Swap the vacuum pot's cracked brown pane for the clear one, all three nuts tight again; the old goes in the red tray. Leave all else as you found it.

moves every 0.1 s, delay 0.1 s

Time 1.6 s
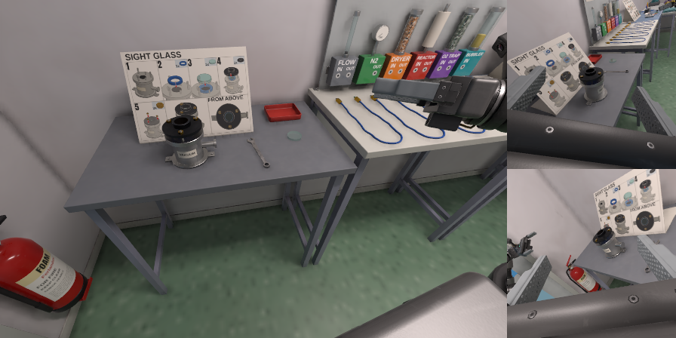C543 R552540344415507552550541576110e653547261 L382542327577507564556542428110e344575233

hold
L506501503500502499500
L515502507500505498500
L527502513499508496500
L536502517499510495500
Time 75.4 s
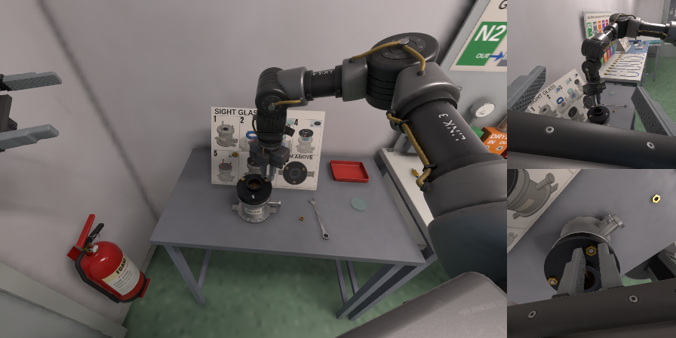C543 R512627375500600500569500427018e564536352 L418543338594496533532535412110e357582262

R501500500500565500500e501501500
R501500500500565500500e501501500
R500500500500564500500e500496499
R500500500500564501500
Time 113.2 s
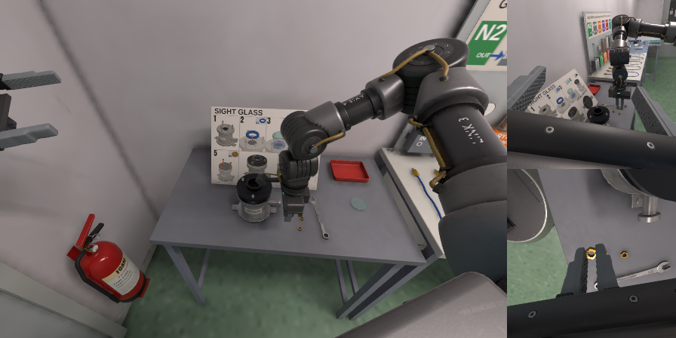C543 R530647343500600500519500598012e580545352 L418543338594496533532535412110e356581262

R512541490500518500500
R505530496500510500500e505532501
R501520498500505500500e505525500
R500510499
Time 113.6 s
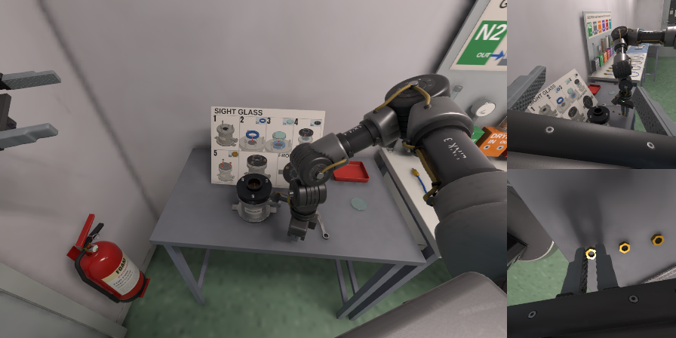C543 R533660340500600500536500593012e583557352 L418543338594496533532535412110e356581262

R500503500501500500512
hold
hold
hold
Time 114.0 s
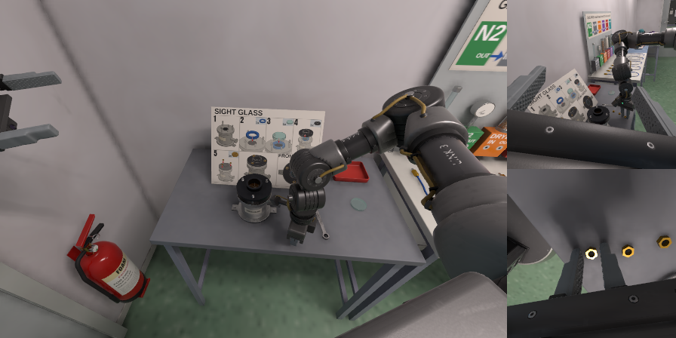C543 R533662340500600500537500593024e583559352 L418543338594496533532535412110e356582262

hold
hold
R499488500501503500500
R498473502502508500511
R492456508506518500500
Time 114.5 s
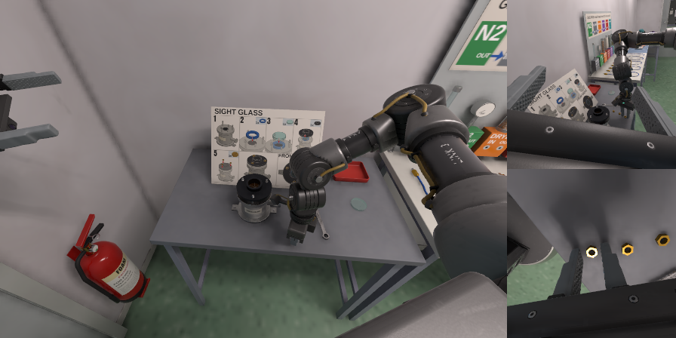C543 R533657340500600502541499591024e583555351 L418543338594496533532535412110e356582262

R486446515509527501522
R477441523512536503500e477453499
R470443529514542504513e468453499
R464448535515545506500e457451496
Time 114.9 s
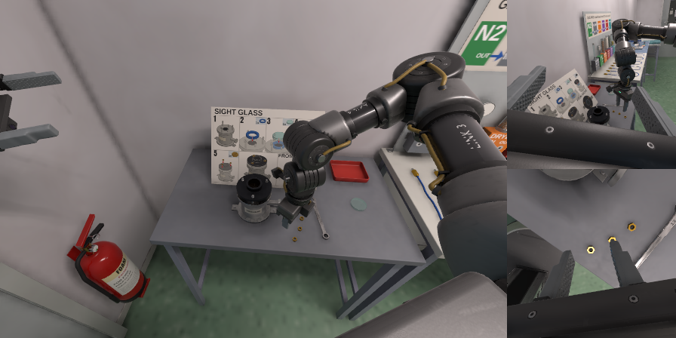C543 R523633350501598519581488557059e576539351 L418543338594496533532535412110e356582262

R460453538515545509504e453452492
R456458542515543511500
R455467542514538511500e453474492
R461487536511529510500e458492496
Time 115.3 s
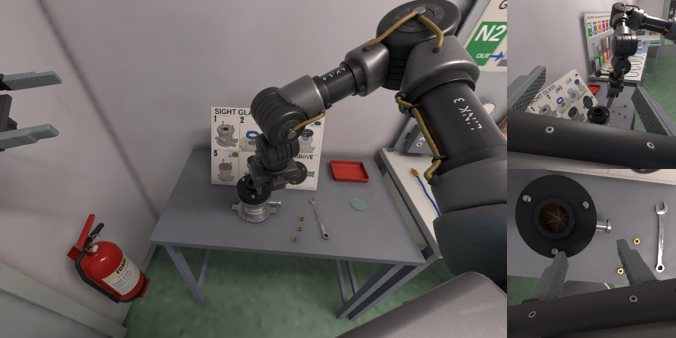C543 R509619364503594535599493510063e558524349 L418543338594496533532535412110e357582262

R471507527508520507500
R484522515505511504500
R495526506
R501524500
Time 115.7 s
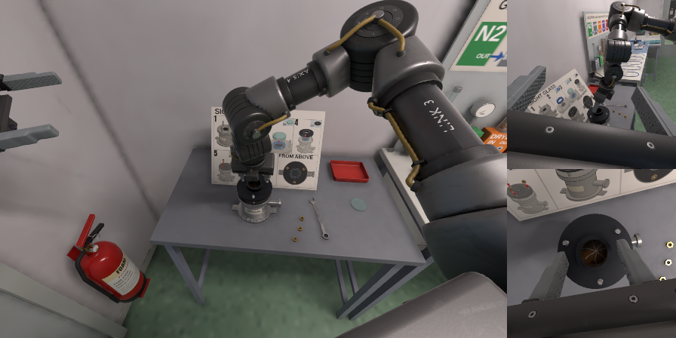C543 R501626371504591541600500490063e548528349 L418543338594496533532535412110e357582262

R501517499
R500510499
R500504500500499500479
R500501500
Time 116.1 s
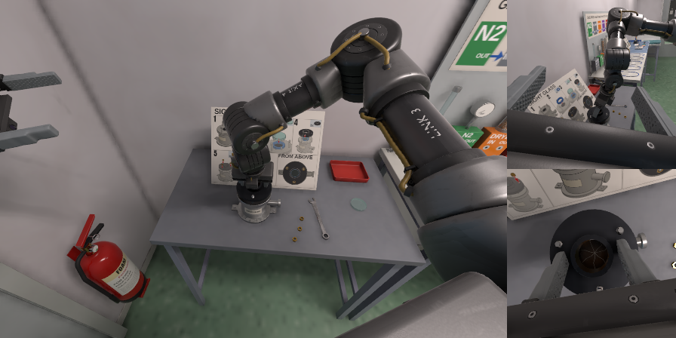C543 R501629371504591541600500491063e547532351 L418543338594496533532535412110e357582262

hold
hold
hold
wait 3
R500492500
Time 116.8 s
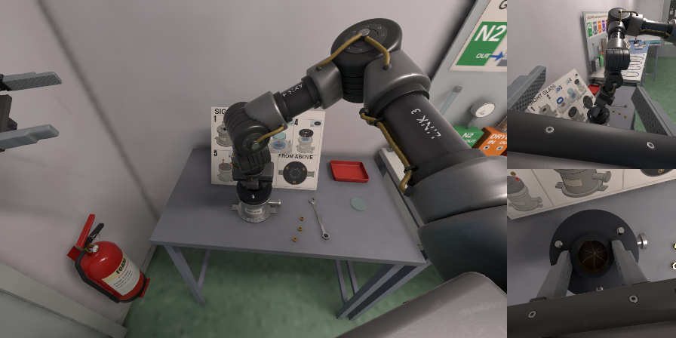C543 R501629371504591541600500491051e547532351 L418543338594496533532535412110e356582262

R500483500
R499475500
R497473497500498500500
R484471493499493500500
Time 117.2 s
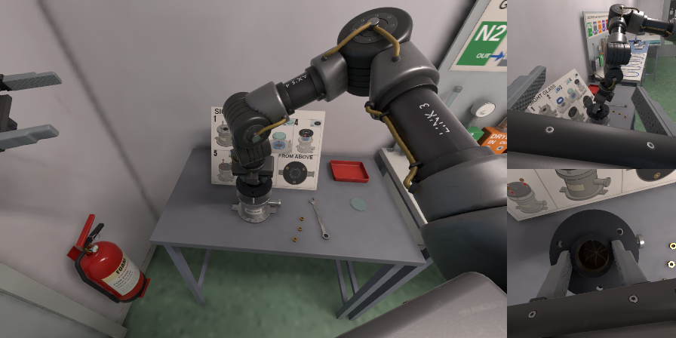C543 R500621371503591541600500492051e549527349 L418543338594496533532535412110e356582262

R469473488498487500500e487480490
R453485482498482500500e473488491
R444501478498478500500e466501494
R442521478498475500500e463517498
